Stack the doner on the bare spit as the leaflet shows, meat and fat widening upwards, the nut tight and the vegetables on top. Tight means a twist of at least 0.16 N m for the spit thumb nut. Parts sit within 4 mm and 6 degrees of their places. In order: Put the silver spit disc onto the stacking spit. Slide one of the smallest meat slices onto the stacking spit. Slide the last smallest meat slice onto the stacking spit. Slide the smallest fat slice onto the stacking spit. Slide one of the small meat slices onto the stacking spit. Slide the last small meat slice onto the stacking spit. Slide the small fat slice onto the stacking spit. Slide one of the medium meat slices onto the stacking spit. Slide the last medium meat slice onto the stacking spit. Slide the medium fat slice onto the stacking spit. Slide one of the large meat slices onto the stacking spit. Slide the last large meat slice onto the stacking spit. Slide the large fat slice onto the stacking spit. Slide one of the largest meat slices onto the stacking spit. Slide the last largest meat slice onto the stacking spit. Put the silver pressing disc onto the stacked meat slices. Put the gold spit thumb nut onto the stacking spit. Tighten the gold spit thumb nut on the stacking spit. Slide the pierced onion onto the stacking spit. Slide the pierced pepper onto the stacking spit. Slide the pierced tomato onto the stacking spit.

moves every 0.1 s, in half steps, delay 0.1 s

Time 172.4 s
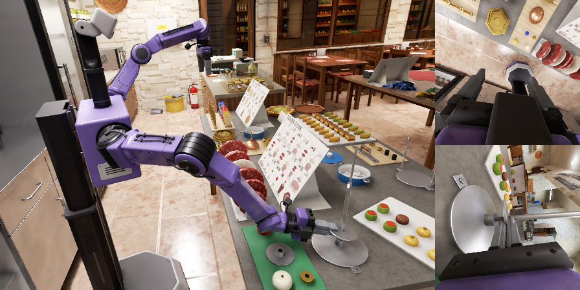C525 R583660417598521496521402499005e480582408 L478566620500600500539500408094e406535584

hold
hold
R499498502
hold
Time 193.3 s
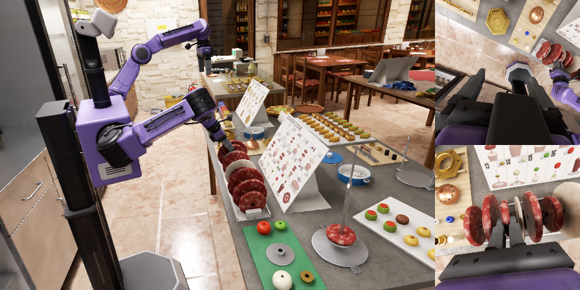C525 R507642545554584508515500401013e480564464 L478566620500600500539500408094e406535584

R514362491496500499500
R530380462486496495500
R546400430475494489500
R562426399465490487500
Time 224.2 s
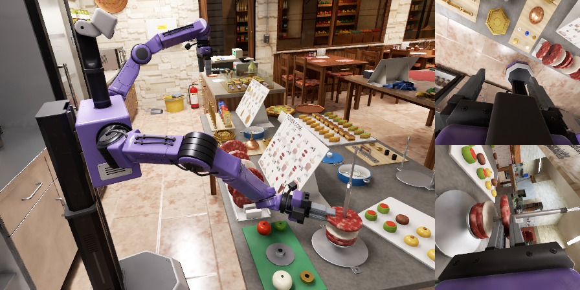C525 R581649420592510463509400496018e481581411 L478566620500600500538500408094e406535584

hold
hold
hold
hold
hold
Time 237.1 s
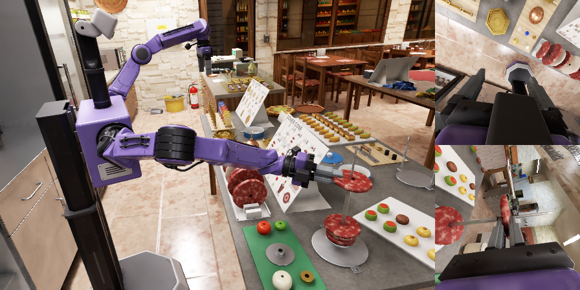C525 R582613420592509463509400497013e470570397 L478566620500600500539500408094e406535584

R500558500e514522508
R500576500
R498600499
R500614500
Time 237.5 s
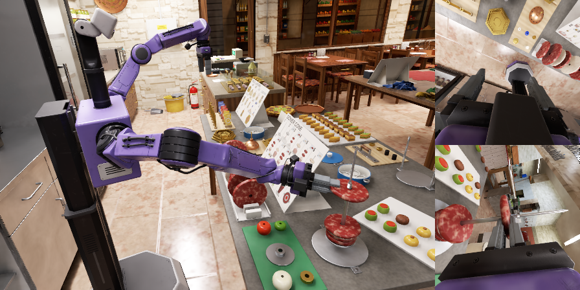C525 R581625420592510463509400496013e474574401 L478566620500600500539500408094e406535584

R500610500
R500592500
R500568500
R498550499502500501514
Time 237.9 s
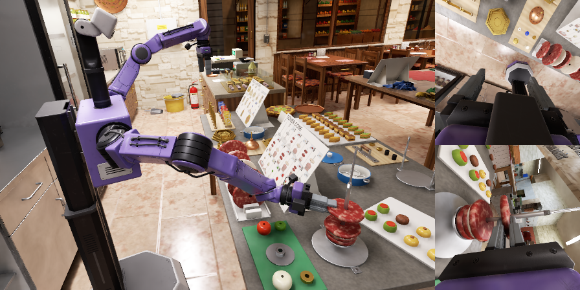C525 R581641420592510463509400496013e478580406 L478566620500600500539500408094e406535584

R500528500502500501505
hold
hold
hold
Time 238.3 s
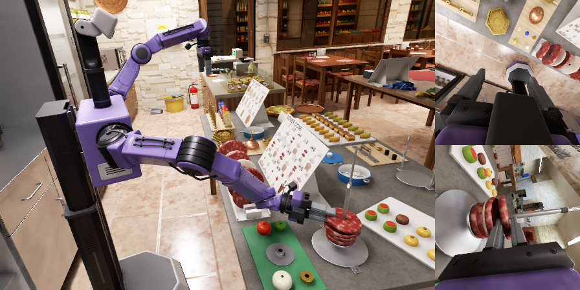C525 R581648420592510463509401496019e480583409 L478566620500600500539500408094e406535584

hold
hold
R485498507
R471494513
R452484522
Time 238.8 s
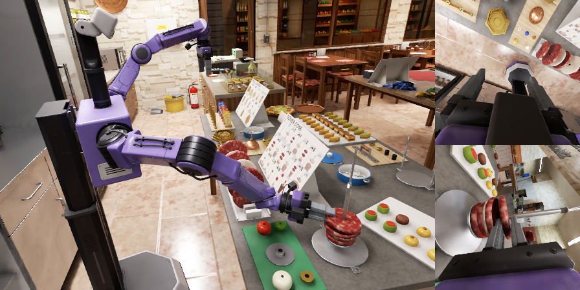C525 R581648420592511463510401496019e480583408 L478566620500600500539500408094e406535584

R443470527503502502500
R445440534511506505500
R452410542520510510500
R454396546528512513500
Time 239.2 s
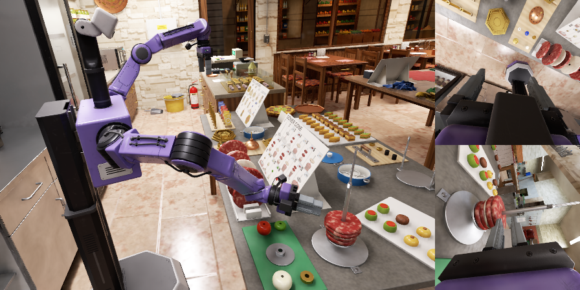C525 R571639426591515461513401490018e476575403 L478566620500600500539500408094e406535584

R452396552533514516494
R444416553536516519500
R438436554537518520500e475476479
R433464550539518521500e482486487
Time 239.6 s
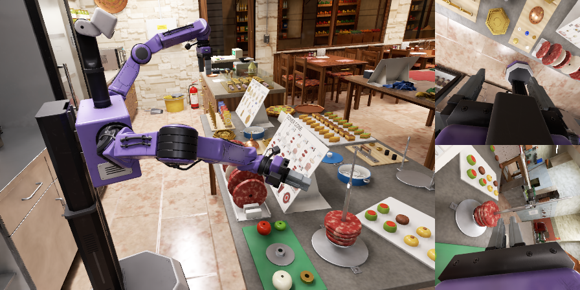C525 R561624435585533459521407469012e470568397 L478566620500600500539500408094e406535584

R432484549540518520500
R430498548540518520500
R429504547540520520500
R429506547541520522500
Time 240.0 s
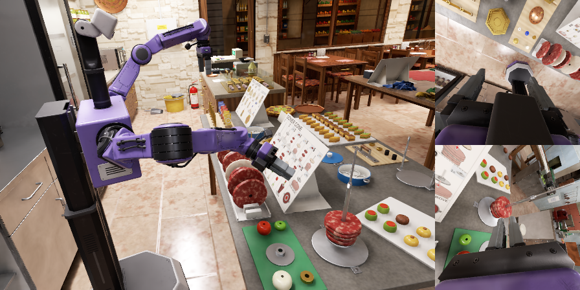C525 R551622442577549460526418449012e468567396 L478566620500600500538500408094e406535584

R427506548541520522500
R429506550541518522500
R428504551539518521500
R428504551542518521500
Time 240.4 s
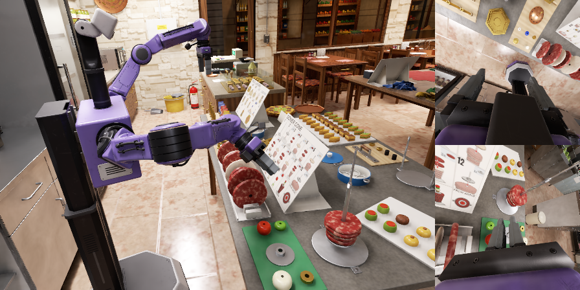C525 R539623450566567466528436429012e467567395 L478566620500600500538500408094e406535584

R428504551542518521500
R428504551542518521500
R428504551541518522500
R427504553541518522500
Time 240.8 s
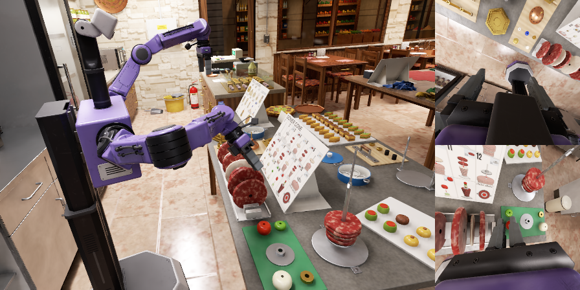C525 R525624460553582479526461412012e466569393 L478566620500600500538500408094e406535584

R428502554541518522500
R428502554541518522500
R431504554539518521500
R444520546534516518500
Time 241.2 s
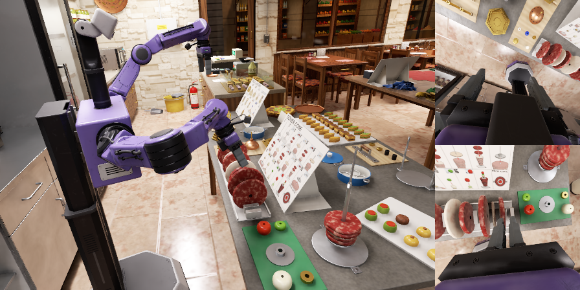C525 R514624468542591493521483404012e466570392 L478566620500600500539500408094e406535584

R464538538528512516500
R488552526517508510500
R505554514511504505500
R511544505
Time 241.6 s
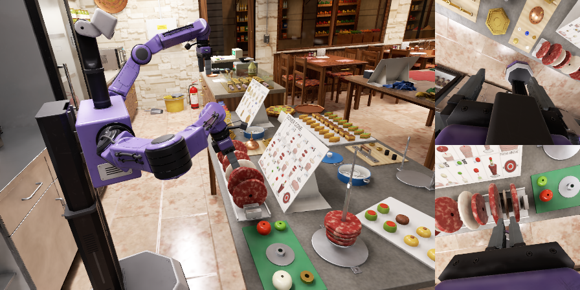C525 R508630474534594504514499401012e466574391 L478566620500600500539500408094e406535584

R509530502
R504514501
R502506501
hold
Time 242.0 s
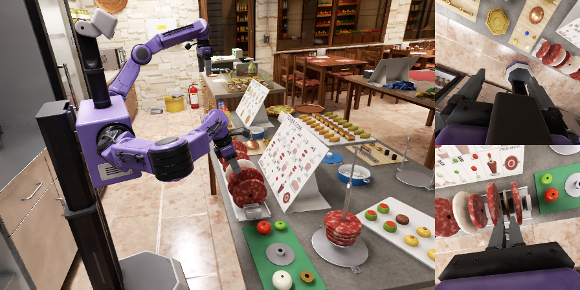C525 R510635474534594505514500401012e467575392 L478566620500600500539500408094e406535584

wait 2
R504510501
R509524502
R518546503
R523566502
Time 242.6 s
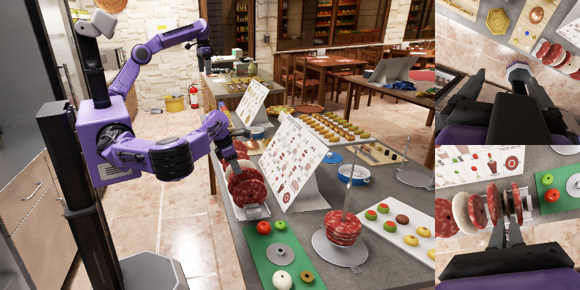C525 R511637475534594505514500401012e467576392 L478566620500600500539500408094e406535584

R528576503
R528578503
R523564502
R516548502
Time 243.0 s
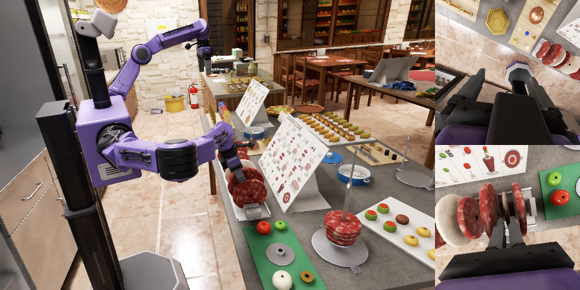C525 R515649475534594505514500401012e470578395 L478566620500600500539500408094e406535584

R509526502
hold
hold
R500500500500500500487
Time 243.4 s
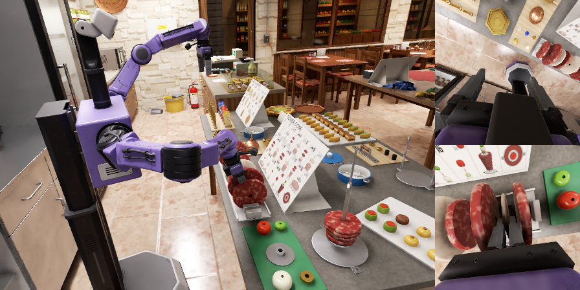C525 R517655476534594505514500401012e472579397 L478566620500600500538500408094e406535584

hold
hold
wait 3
R500484500
R500466500
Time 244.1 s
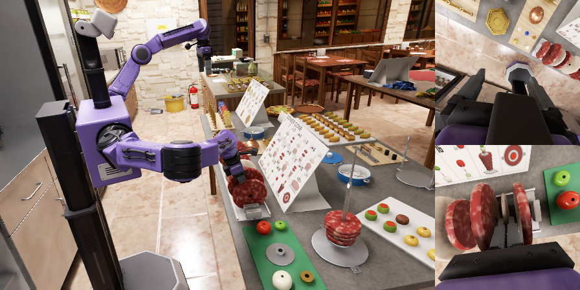C525 R517655476534594505514500401007e472579397 L478566620500600500539500408094e406535584

R502434501
R503410500
R506384502
R509370502e488466496
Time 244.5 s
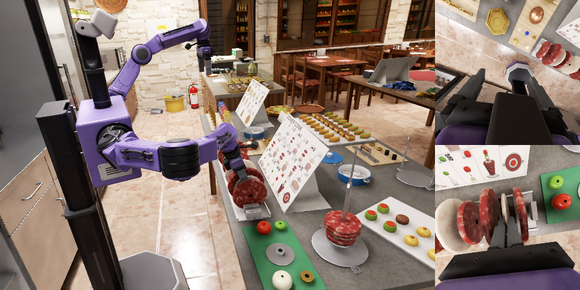C525 R517646476534594505514500401007e471577396 L478566620500600500539500408094e406535584

R512362501498500499500e492466501
R514362498496498499500e492460507
R522380487486494495500
R531402475477490491500
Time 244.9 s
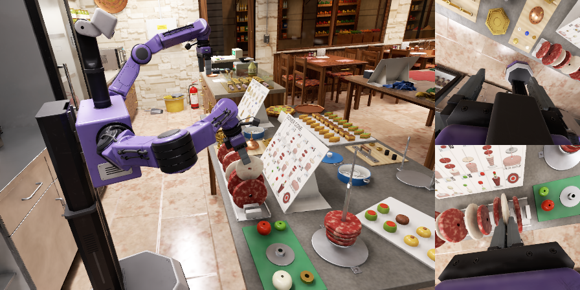C525 R519623476534594505515500401007e469571395 L478566620500600500539500408094e406535584

R542428464469486485500
R546446457464484481500
R550458452461482479500
R548460451458480479500
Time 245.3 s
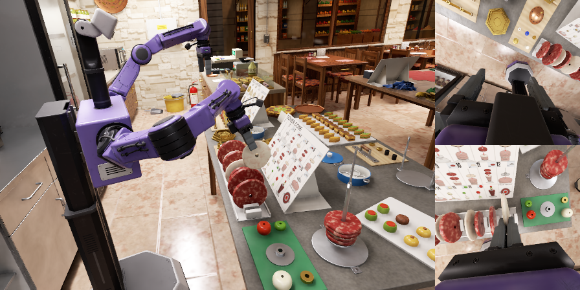C525 R525609470541591493521483404007e468564398 L478566620500600500539500408094e406535584

R548460451458480479500
R550460452460482480500
R550460452460482480500
R550460452460482480500
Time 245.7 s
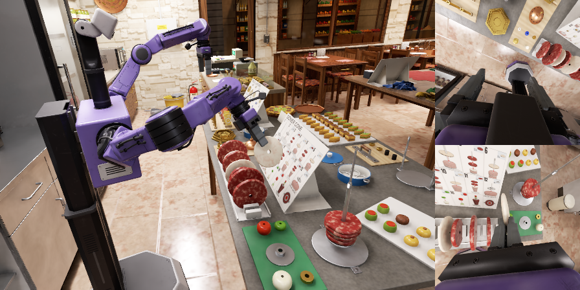C525 R534602462553582478528458414007e466559399 L478566620500600500539500408094e406535584

R549458454458480479500
R548458455458480479500
R549456457459480478500
R549456457461482479500
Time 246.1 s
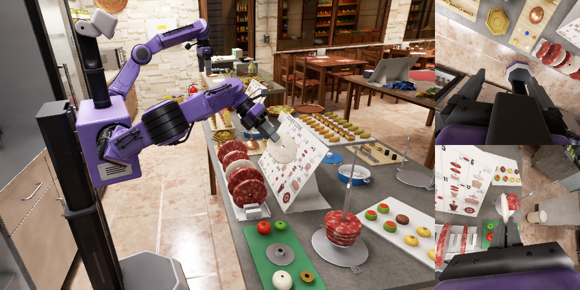C525 R543594453567566465531433432007e464555400 L478566620500600500539500408094e406535584

R549456457461482479500
R548458458460482480500
R548456458460480480500
R548458458460480480500
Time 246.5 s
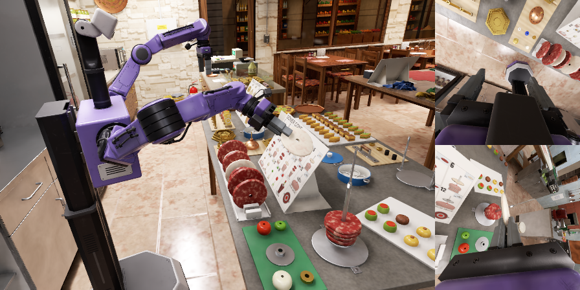C525 R551588447576551460529418450007e463554399 L478566620500600500539500408094e406535584

R553456452460480480500
R560460445461482479500
R575468431464484481500
R589478419472486484500
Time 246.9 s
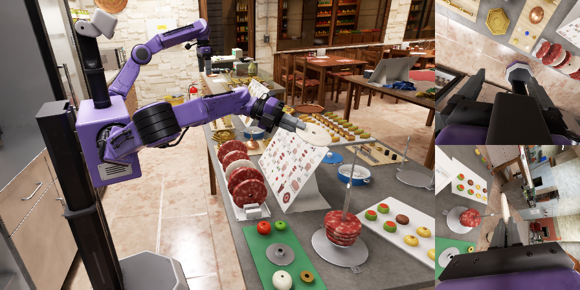C525 R560581439586532460523406475007e461556395 L478566620500600500539500408094e406535584

R594490413477488488500e507544478
R590500415484492491500
R566518437489494495500
R540530460494496495500
